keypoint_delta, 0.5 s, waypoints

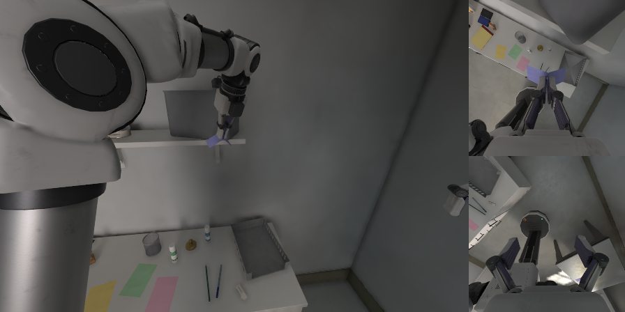R 471 216 219, 0 100 0, 86 0 -51, 96. L -39 113 491, -26 89 38, 86 3 52, 2. Camera 858, 0 36 93, 100 0 0

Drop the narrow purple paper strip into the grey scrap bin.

R500500500500500500500500500 L498351483542453573545456590
